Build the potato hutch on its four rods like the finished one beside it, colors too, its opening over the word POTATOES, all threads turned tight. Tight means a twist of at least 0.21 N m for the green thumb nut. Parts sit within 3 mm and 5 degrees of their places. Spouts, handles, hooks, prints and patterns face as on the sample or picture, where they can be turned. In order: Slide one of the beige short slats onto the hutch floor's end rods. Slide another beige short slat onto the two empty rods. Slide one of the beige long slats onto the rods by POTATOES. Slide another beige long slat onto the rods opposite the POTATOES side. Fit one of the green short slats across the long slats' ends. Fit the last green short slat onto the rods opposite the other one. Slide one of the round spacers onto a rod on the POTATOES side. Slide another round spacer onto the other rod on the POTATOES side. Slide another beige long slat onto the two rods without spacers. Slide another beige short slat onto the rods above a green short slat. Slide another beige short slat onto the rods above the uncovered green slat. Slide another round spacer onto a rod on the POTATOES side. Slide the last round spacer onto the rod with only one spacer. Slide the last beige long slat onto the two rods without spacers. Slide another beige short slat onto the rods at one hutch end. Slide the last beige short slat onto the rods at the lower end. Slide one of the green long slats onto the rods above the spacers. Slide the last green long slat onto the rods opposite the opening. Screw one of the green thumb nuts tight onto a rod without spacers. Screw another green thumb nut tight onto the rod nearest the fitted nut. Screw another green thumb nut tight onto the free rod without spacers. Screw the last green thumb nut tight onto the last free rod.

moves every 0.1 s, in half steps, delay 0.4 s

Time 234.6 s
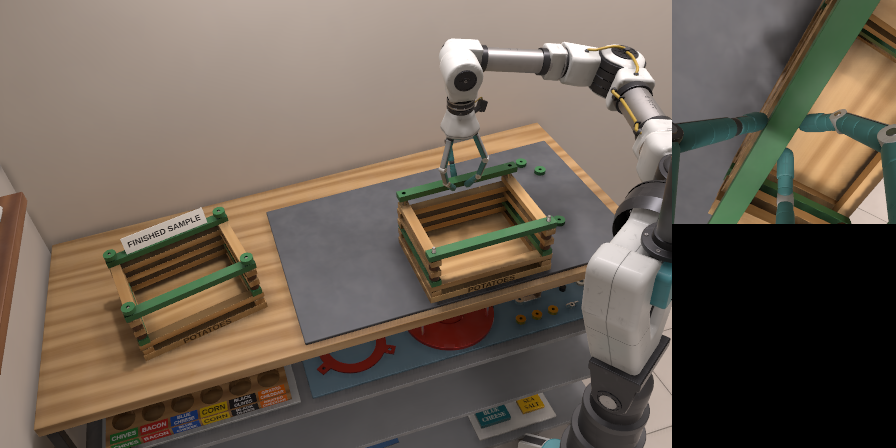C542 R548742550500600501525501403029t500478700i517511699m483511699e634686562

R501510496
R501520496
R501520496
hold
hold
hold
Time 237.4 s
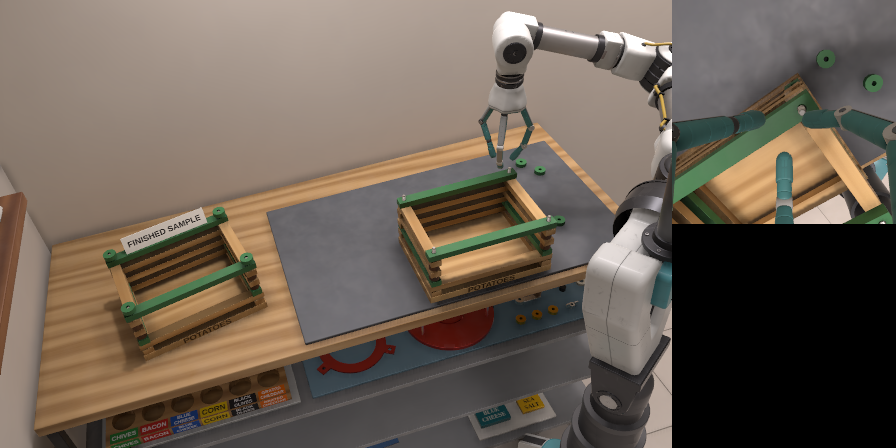C542 R577734560499600501566501425037t500475700i522513699m479513699e661686558

R535608510500484500500
R518612502
R507604498501496498500
R503588497
R501576496
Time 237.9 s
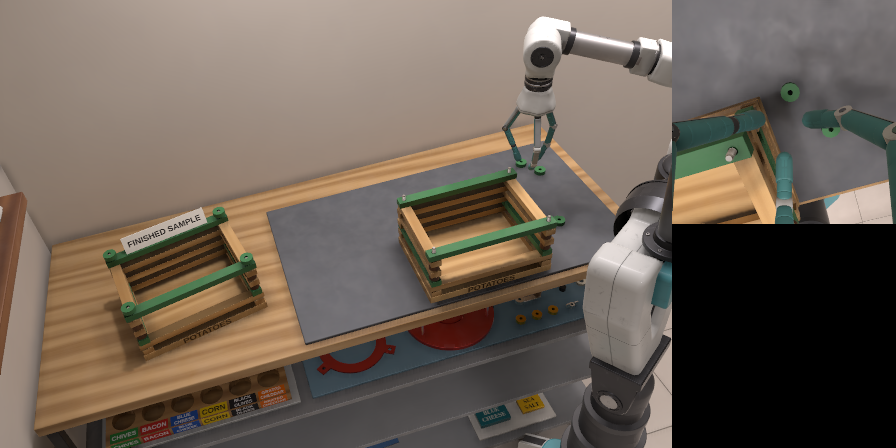C542 R594744565500600500584500446037t500475700i522513699m479513699e679688551

R501566498
R501556498
R499536497
hold
R499504497
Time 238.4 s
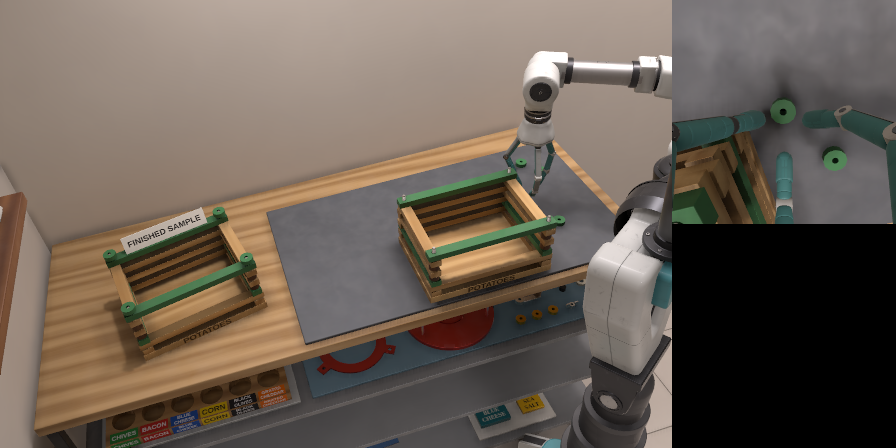C542 R596764566501600500586499448037t500475700i522513699m479513699e682692549

hold
hold
hold
R499508496
R499520496
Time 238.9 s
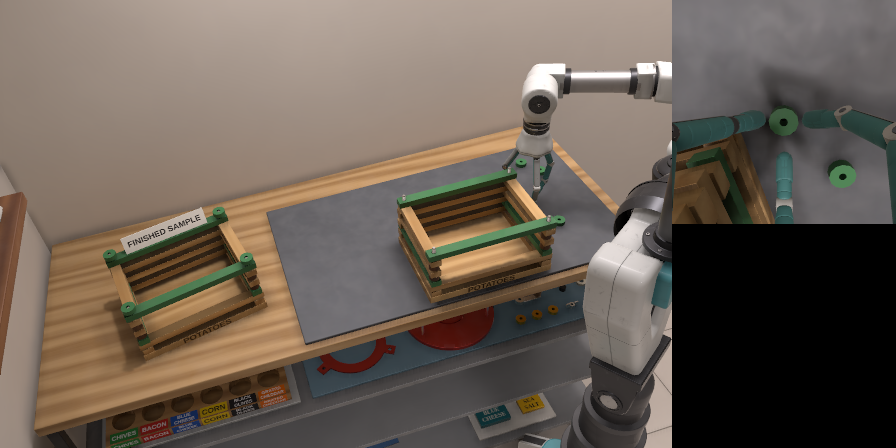C542 R596771566500600500585500448037t500475700i522513699m479513699e682693549

R499530496
R501532498
R501528498
R501524498
hold
hold
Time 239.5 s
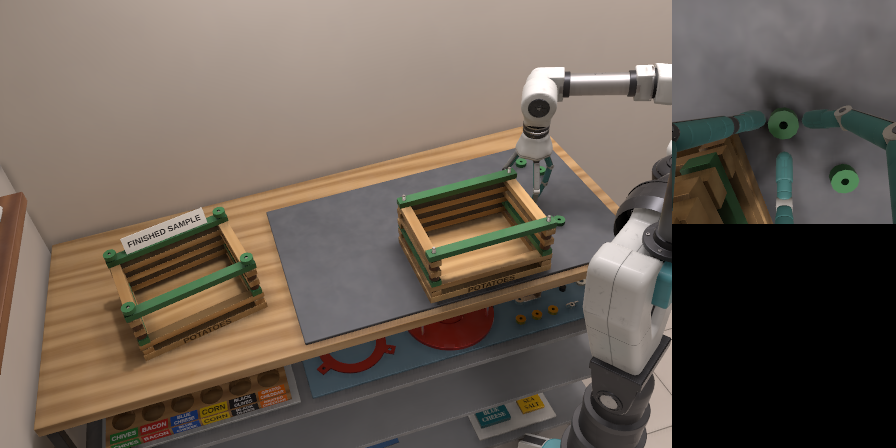C542 R596774566501600500585499448037t500475700i522513699m479513699e682694549

hold
hold
Rt500506499i496498500m503498500
hold
Rt500506500
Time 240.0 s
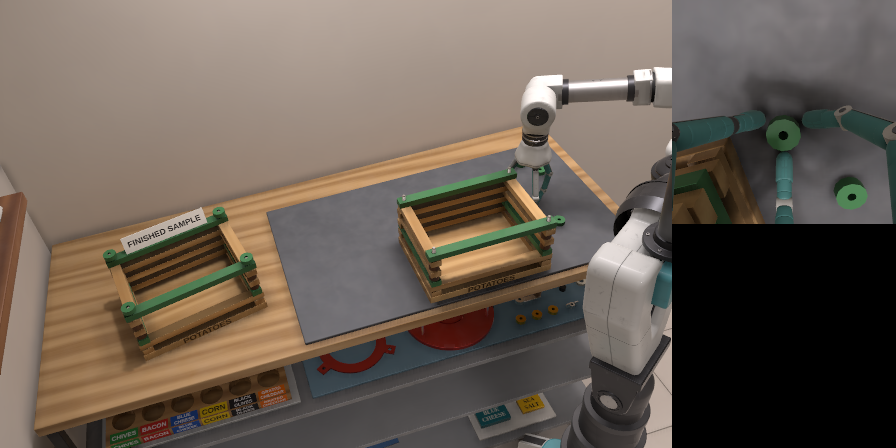C542 R596779566500600500586500448037t500475700i522513699m479513699e682694549

Rt500504500i496498500m503498500
Rt500504500
Rt500505500i496498500m503498500
Rt500504499i496497499m503498499
Rt500508497i491494496m510494496
Rt500512495i485490494m516491494
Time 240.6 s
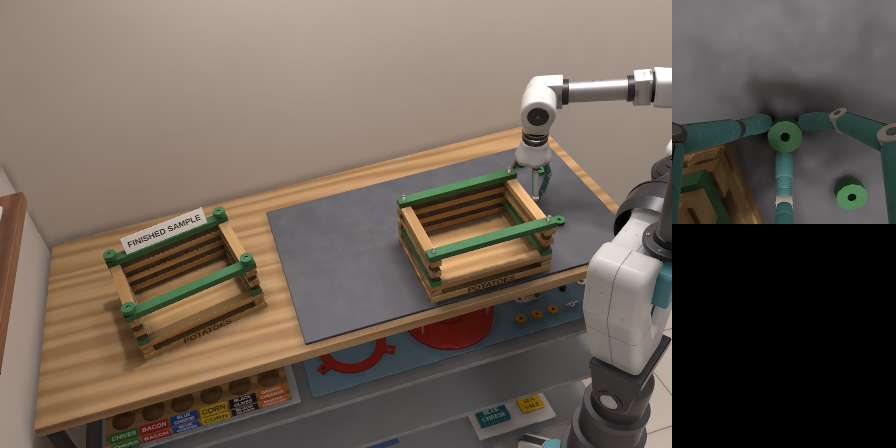C542 R596779566500600500585500448027t500482700i517510699m482511699e682694549

hold
R499488497i486492495
R499472497t500510497i485492495m515490495e507488498
R499442497
R501412496
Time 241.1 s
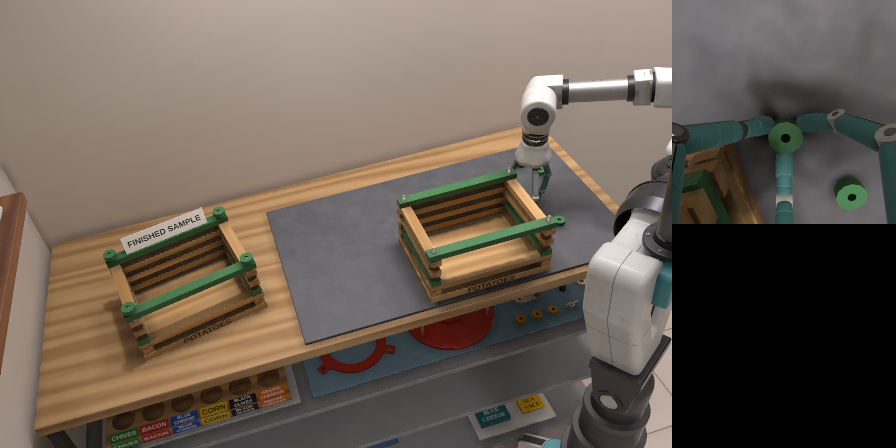C542 R596779566500600500585500448023t500484699i516509699m483510699e682694549

R499386496500498500500
R498370495500496500500
R493362495500494500500
R491358495500490500500
R478368490500474500500
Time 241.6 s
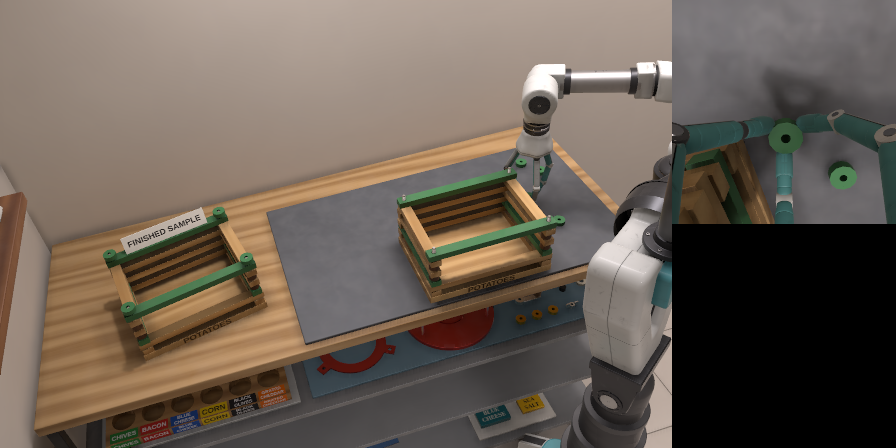C542 R596769566500600500585500448023t500484699i515510699m483510699e682692549

R459382485500450500500e450476527
R436414477500422500500
R416448474501398498500
R403478470501384498500
R397492468500376500500
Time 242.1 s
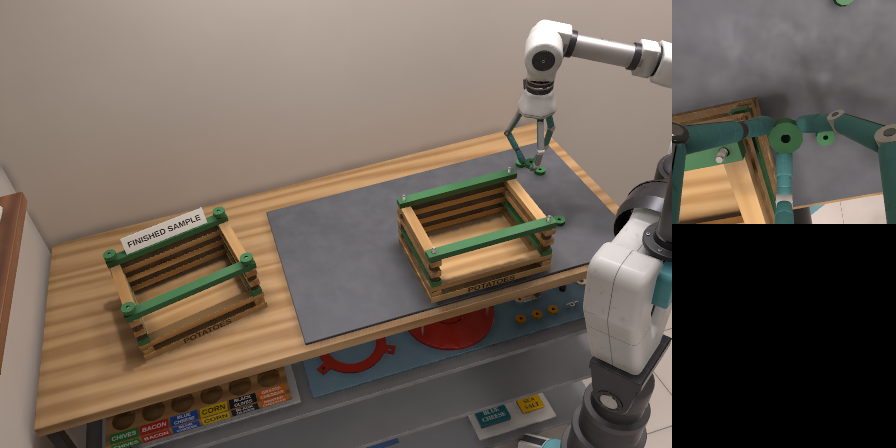C542 R593741565499600500590501457023t500484699i515510699m483510699e680689551

R395498467500374500500e405498528
R398498466500372500500e407492522
R398498466500372500500i485492495m516491494
R398498466499372502500
R395498467499374502500
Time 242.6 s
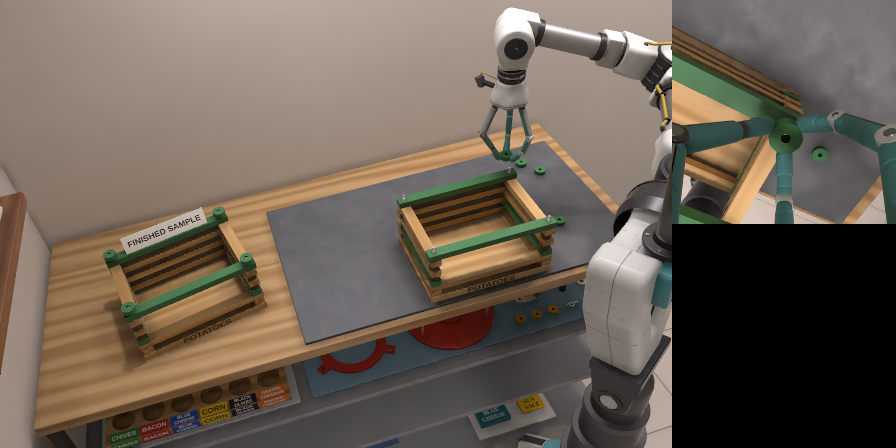C542 R575733560500600500595500531023t500484699i515510699m483510699e662686558

R395498467499374502500
R395498467500372500500e404486500
R398498466500372500500e408476495
R398496466501372503500e408478491
R397496468501372503500e409484487
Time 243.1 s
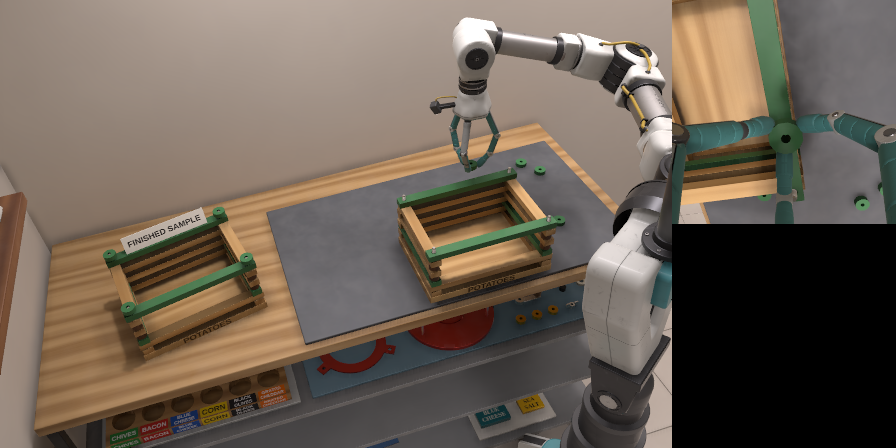C542 R553733554500600499533500594023t500484699i515510699m483510699e640684562

R397498468501374503500
R399498468499374502500
R409506470500388500500
R430518475500410500500
R455522484502440501500
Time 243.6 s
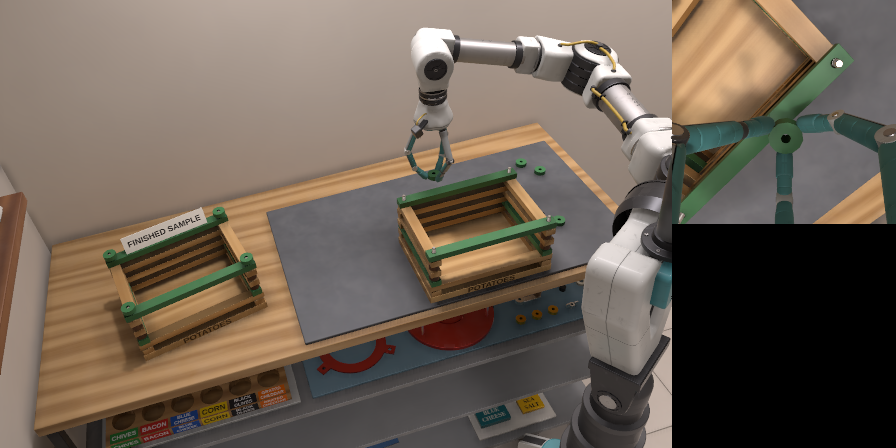C542 R531733547501600500444501583023t500484699i515510699m483510699e618681561

R478516490
R493506495501488503500
Rt500509498i485493495m517491494
hold
hold
